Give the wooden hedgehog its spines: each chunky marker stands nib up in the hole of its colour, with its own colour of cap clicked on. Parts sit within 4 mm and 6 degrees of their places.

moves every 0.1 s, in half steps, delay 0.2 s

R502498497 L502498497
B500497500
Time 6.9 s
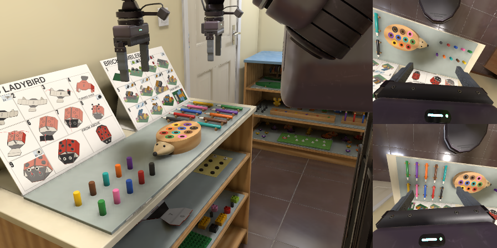C521 R522550541500600500470500405110e595462530 L463545455500600500470500405110e490466384

B501489500
B502477500
L504500505 B503467500
B504458500
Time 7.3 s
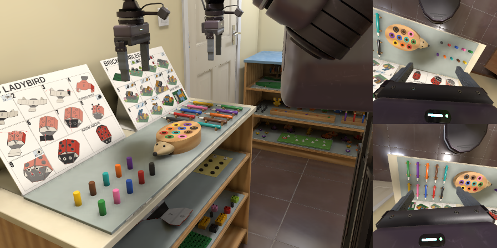C521 R523549544500600500470500405110e596462535 L464545458500600500470500405110e491466390

B504453500
B505450501
B505451501
B504454500
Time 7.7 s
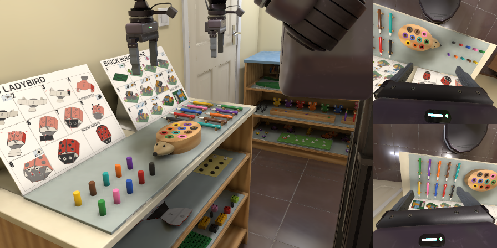C521 R528550566500600500470500405110e600462555 L469545480500600500470500405110e495466410

B503459500
B503466500
B502475500
B501486500
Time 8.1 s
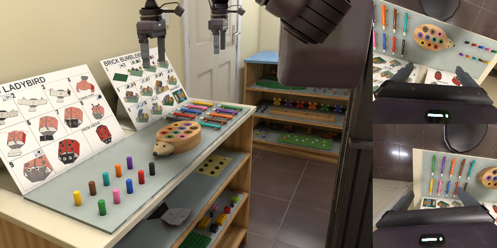C521 R532550584500600499470500405110e604462574 L473545498500600500470500405110e499466427

hold
hold
hold
hold
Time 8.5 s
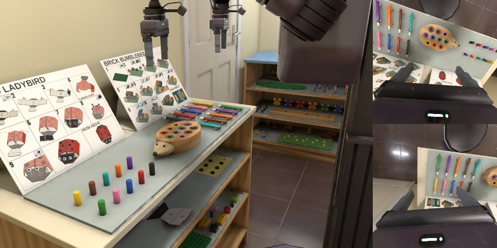C521 R532550588500600500470500405110e605462577 L474545501500600500470500405110e500466431

hold
hold
hold
hold
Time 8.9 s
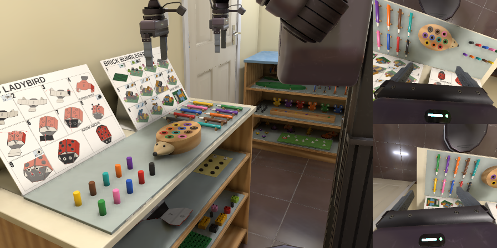C521 R532550588500600500470500405110e605462577 L474545501500600500470500405110e500466431

hold
hold
R503496499 L502496497
R503486499e494486501 L503486499e502488508
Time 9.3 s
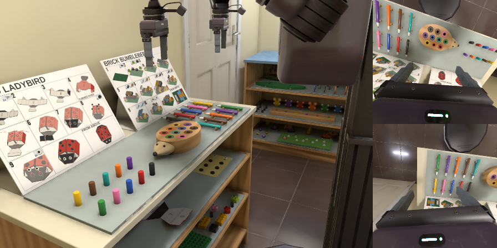C521 R532550587500600500470500405110e605462577 L473545501500600500470500405110e500466431

R502468497e493468500 L503468499e500472507
R502454497e493458500 L502454497e500462507
R502448497e494456498 L502450494e503458507
R502450497e494456498 L502452497e503460507
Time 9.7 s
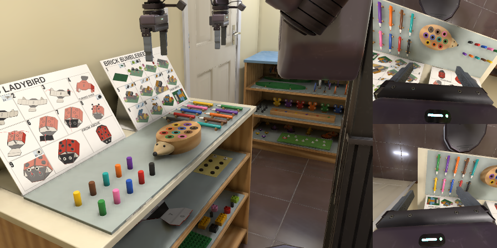C521 R532544588500600500470500405110e605456577 L473539501500600500470500405110e500460431

R502458497e493458500 L502458497e502462508
R501464498e492462502 L502464497e500464507
R501476498e491468506 L501476498e496472507
R502490497
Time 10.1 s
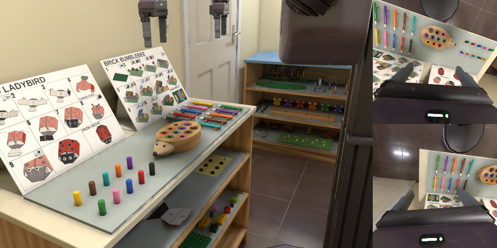C521 R532535587500600500470500405110e605449577 L473530501500600500470500405110e501453431

hold
hold
hold
hold
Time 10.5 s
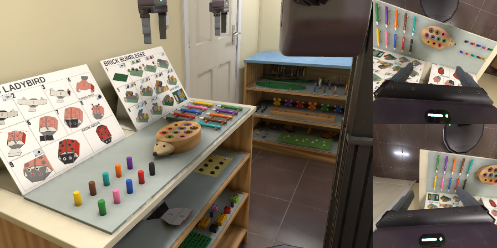C521 R532533587500600500470500405110e605445577 L473528501500600500470500405110e500449431

hold
R503498499
R505502503499498502500
R509504508495496504500
R513508513494494506500
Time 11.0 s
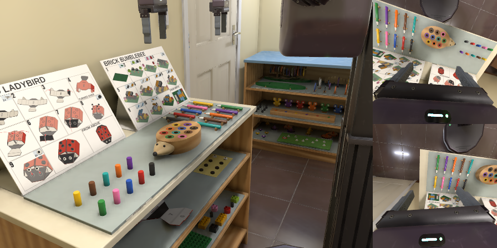C521 R532533588500600499471499404110e606445578 L473528501500600500470500405110e500449431

R514510516495492508500
R515516517492490509500e522534514
R515524517491486511500e524542518
R515532514490482512500e526548519
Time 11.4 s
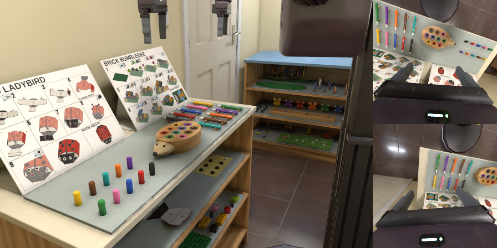C521 R535536592494600493477492403110e611451580 L473528501500600500470500405110e500449431

R511538509489480514500e523554520
R509546501489476514500e517562521
R503554492487470516500e512568522
R495562482486466517500e505576522
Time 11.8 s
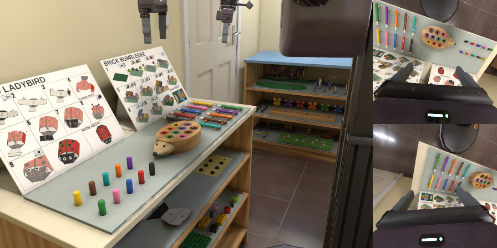C521 R537545595486597483494482402110e617463584 L473528501500600500470500405110e500449431

R487566472487460520500e496582521
R476568460489454521500e484582521
R465568447490450522500e470584521
R457566437492446523500
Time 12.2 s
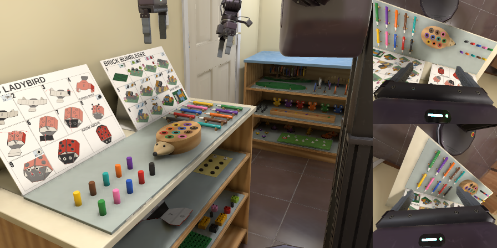C521 R534558591480593469523473406110e618475587 L473528501500600500470500405110e500449431

R448562429495440526500e445578515
R447558420498436525500e434568510
R443548418503434525500e421554508
R444540421504430527500e418540502
